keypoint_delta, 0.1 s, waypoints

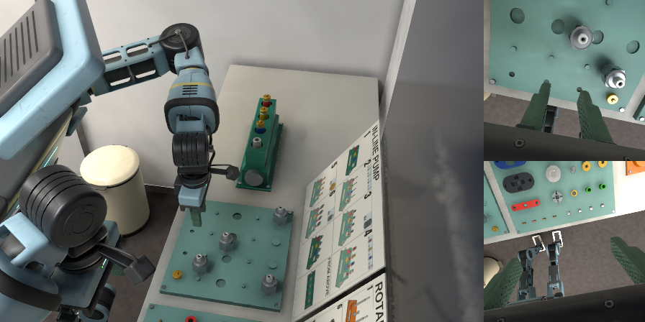R -197 604 346, 0 100 0, -17 0 -99, 110. L -109 876 737, 1 100 0, -16 0 -99, 34. Base. Camera 982, -1 69 72, 100 1 0

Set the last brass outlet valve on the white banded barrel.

R500500500501500501501501501 L486506475500500500500501500 B500500500
